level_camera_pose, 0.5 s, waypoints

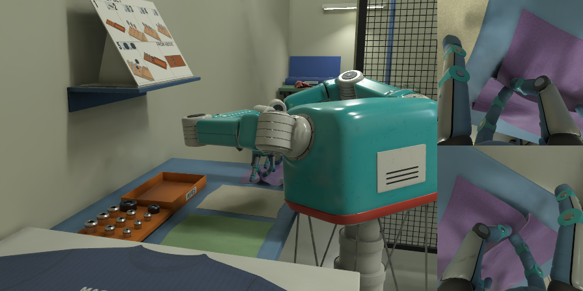R 222 457 1736, 0 100 0, 81 0 -58, 0, tips 0 -6 121, 75 0 122, 0 7 121, -80 0 120. L 156 456 1560, 1 100 0, -82 1 58, 0, tips 0 9 120, 80 0 120, 0 -4 119, -76 0 122. Base. Camera 488, 0 22 98, 100 1 0
R556614684500600500581500442000t500500500i500500500m500500500r500500500 L539614640501600500418501558000t500500500i500500500m500500500r500500500 B500500500

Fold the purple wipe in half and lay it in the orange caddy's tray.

R555609684500600500582500442000t500509495m500486492r497500498 L539609640501600500418501557000t500493496i503500498m500511493
